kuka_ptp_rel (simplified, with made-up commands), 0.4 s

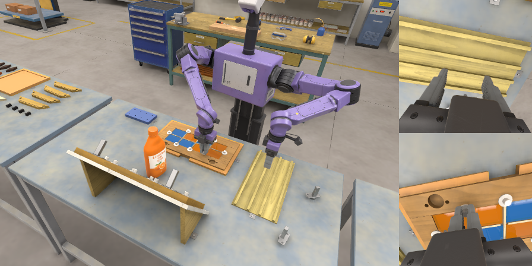R joints 114 -7 47 74 -28 -69 69, 511 53 50, 0 0 -100, 14 -99 0, 11. L joints 140 72 34 116 -53 -93 -19, 441 351 107, 0 0 -100, -99 -14 0, 67. Torso joints 801. Base. Camera 1292 537 865, -66 -44 -61, -58 82 4

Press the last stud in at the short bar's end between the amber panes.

R: PTP_REL {A1 -0.96, A2 -0.47, A3 -0.64, A4 -0.43, A5 -0.54, A6 1.01, A7 -0.32}
R: GRIP(0.1)
